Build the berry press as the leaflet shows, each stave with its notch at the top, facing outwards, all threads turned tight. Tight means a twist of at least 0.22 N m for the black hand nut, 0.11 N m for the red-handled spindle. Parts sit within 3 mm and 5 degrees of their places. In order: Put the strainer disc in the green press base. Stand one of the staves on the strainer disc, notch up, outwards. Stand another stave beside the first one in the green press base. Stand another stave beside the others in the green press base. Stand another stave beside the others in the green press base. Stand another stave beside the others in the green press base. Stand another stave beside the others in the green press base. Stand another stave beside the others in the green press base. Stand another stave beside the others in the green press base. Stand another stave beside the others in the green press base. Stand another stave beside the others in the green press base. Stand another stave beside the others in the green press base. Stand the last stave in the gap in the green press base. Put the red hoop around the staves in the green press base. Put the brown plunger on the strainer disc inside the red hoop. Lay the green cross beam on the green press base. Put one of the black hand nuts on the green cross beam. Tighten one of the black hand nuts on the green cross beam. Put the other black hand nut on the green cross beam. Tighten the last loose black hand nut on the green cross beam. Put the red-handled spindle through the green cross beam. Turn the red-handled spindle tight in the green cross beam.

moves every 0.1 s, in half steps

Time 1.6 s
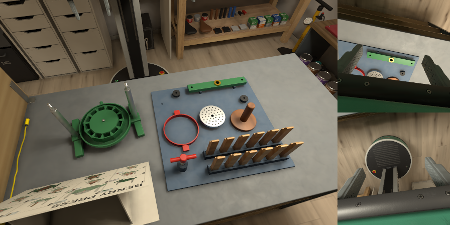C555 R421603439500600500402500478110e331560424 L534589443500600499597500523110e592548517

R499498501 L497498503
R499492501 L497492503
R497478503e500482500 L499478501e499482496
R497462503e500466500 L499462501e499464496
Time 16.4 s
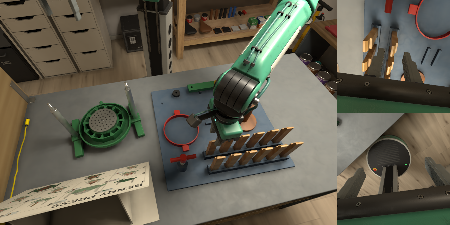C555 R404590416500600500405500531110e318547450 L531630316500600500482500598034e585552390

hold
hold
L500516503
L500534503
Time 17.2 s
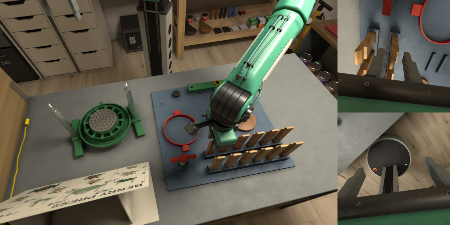C555 R404590416500600500405500531110e318547450 L531641316500600500483500598034e584556389

L499512504e490498493
L499500501500500500500e493502493
L500498503
L500498503500500500473
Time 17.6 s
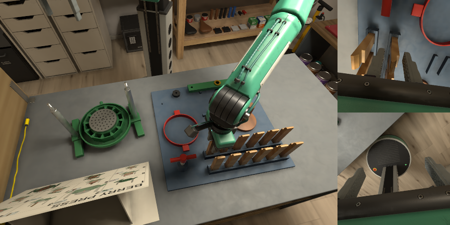C555 R404590417500600500405500531110e318548450 L531643316500600500483500598034e583556388

hold
hold
hold
hold
hold
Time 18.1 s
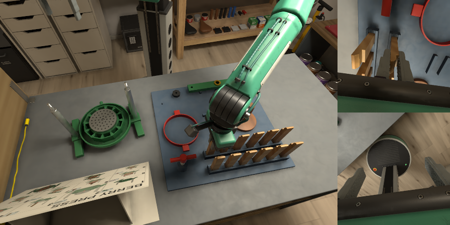C555 R404590416500600500405500531110e318548450 L531643316500600500483500598013e583556388

L499476501
L497452503
L490430504
L476422507500504500500
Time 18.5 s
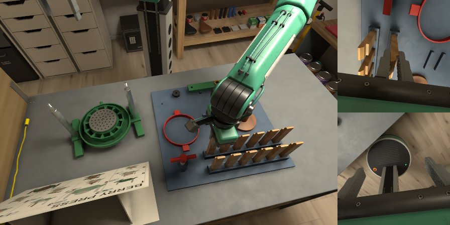C555 R404590416500600500405500531110e318548450 L530635316500600500483500598013e585554389

L445424510500516500500e480470486
L415430515500534500500
L408442516501562499500
L411452516500588500500
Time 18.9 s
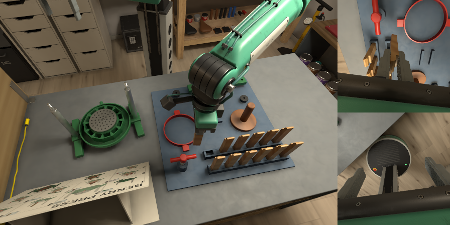C555 R404590416500600500405500531110e319548450 L515620319500600500509500600013e580548386

L412462518501598501500e456488471
L415464518501600501500e453486471
L415466518499598501500e450486471
L414468516499600501500e445490471
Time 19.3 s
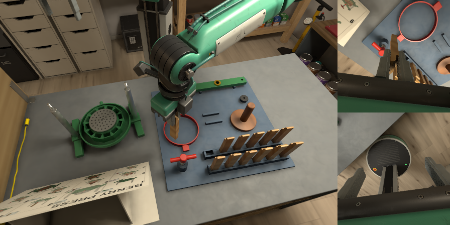C555 R404590417500600500405500531110e318548450 L497613322500600500574500567013e570545380

L412468515501600501500e438490469
L412470518501600501500e435496469
L412470518499600501500e435492472
L415474518499600501500e430490474
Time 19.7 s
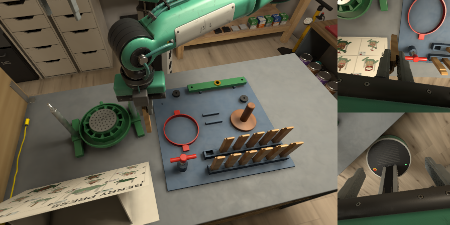C555 R404590416500600500405500531110e318548450 L478607325500600500600500498013e558543374

L414472516500598500500
L412474518500598500500
L412476518500598500500
L411478516500598503500e423496484
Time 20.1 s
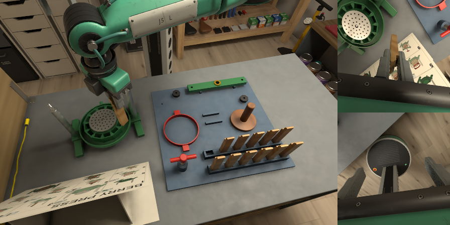C555 R404590416500600500405500531110e318548450 L459601329500600500572500431013e543542370

L411480516500578503500
L417484516499556501500
L432492515500532500500
L453500510
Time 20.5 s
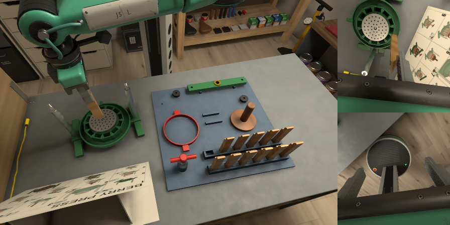C555 R404590417500600500405500531110e318548450 L441598332500600500536500407013e528541368

L480502506499502501500
L497500503
hold
hold
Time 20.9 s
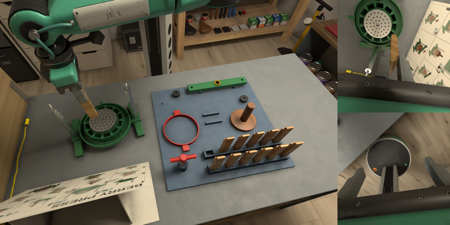C555 R404590417500600500405500531110e318548450 L438599332500600500535500406013e526542367

hold
L500498503
hold
L503498503
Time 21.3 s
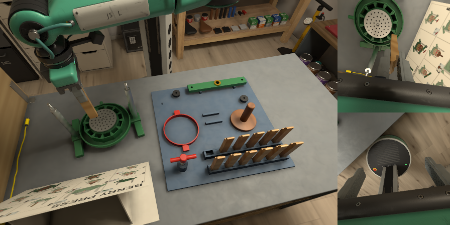C555 R404590416500600500405500531110e318548450 L438599332500600500535500406013e526542367

hold
hold
hold
L503522503
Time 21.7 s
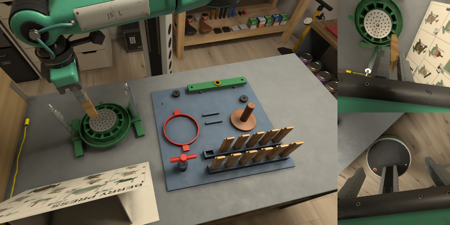C555 R404590417500600500405500531110e318548450 L438599332500600500535500406013e526542367

L506546503e499518499
L506572503499500499500
L506584503497500500500
L503592503
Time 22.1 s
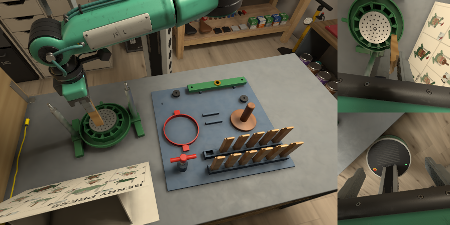C555 R404590417500600500405500531110e318548450 L439613332500600499535499406013e526548367

L503584503
L501566504e487534499
L500548503e489520500
L501536501
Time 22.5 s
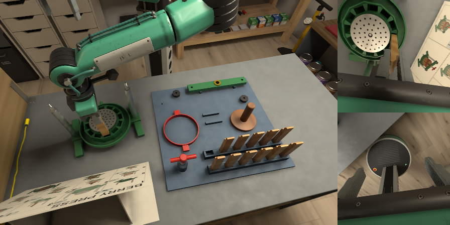C555 R404590416500600500405500531110e318548450 L439629332500600499535499406013e525555367

L503532503
L501532501
L501528501
L501516501
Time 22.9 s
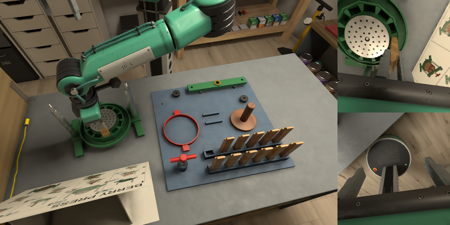C555 R404590417500600500405500531110e318548450 L439636332500600499535499406013e524559367

hold
hold
L501500504500500500513
hold
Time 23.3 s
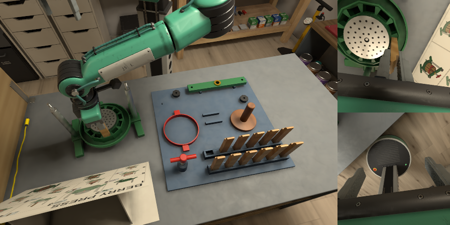C555 R404590417500600500405500531110e318548450 L439637332500600499535499406019e524560367

L501498501
hold
L501486501
L500466503
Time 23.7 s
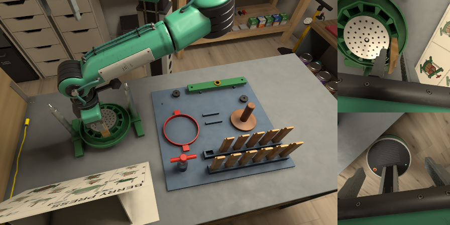C555 R404590416500600500405500531110e318548450 L439636332500600499535499406026e524559367

L504444501
L508430500
L531432491e525466500
L562450482500502500500e547470504
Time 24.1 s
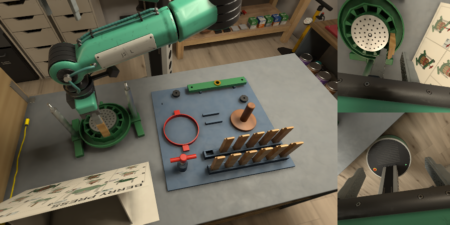C555 R404590417500600500405500531110e318547450 L441623331500600499535499406026e528553367

L595470472500504500508e572480509
L617486466500506500500
L628494464501506499500
L628498464501508499500
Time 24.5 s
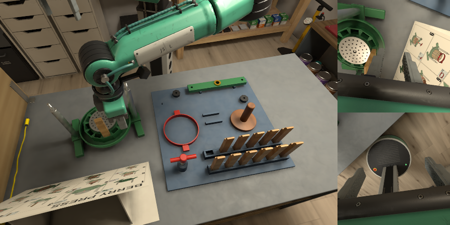C555 R404590416500600500405500531110e318548450 L465619324500600499531499405034e546551370

L630504462500508500500e579502525
L626508464500508500500e574504528
L626510464500508500500e564508526
L628514464501508499500e560512528
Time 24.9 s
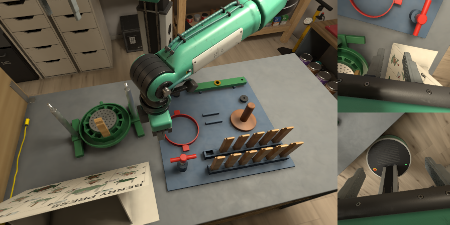C555 R404590417500600500405500531110e318548450 L492621315500600499525499403034e564551376

L628518464501506499500e547512526
L623520464500506500500e541510521
L621520465500506500500e534512520
L610520468500506500500e526514517
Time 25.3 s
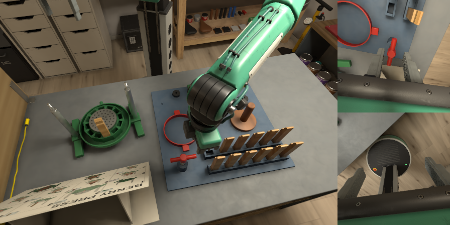C555 R404590416500600500405500531110e318548450 L520625307500600500520501402034e574554382

L587520474499504499500e513510507
L558520484e504510504
L530512493
L510504501
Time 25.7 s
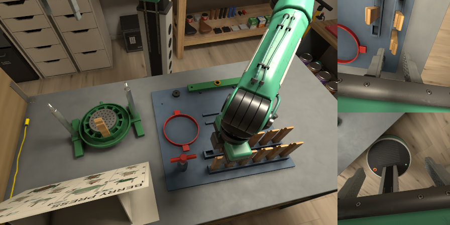C555 R404590416500600500405500531110e318547450 L534630302500600500518500402034e577555384

hold
hold
L499496501
L500506503
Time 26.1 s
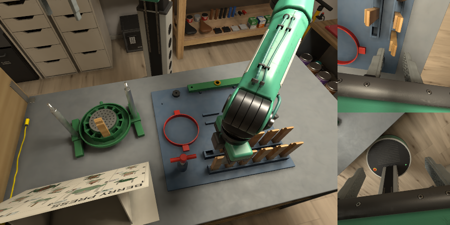C555 R404590416500600500405500531110e318548450 L534630302500600500518500402034e578556384

L501522504
L501538504500502500500
L500546503
L499542504
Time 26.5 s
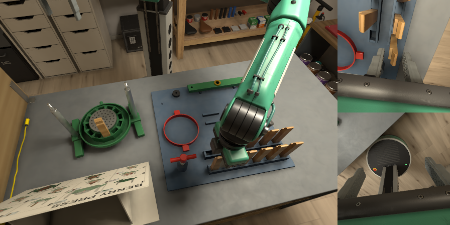C555 R404590416500600500405500531110e318548450 L534639303500600500518500402034e577559384

L499532504
L499518504
hold
hold
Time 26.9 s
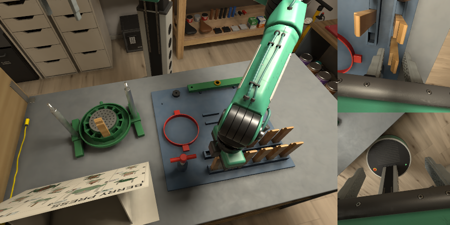C555 R404590416500600500405500531110e318548450 L534643303500600500518500402034e576561383

L500498503500500500473
hold
hold
hold
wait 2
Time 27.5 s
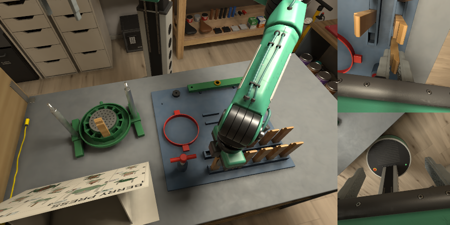C555 R404590416500600500405500531110e318548450 L534643303500600500518500402013e576561383

L499476501
L499452501
L494422503e504464501
L485402507500496500500
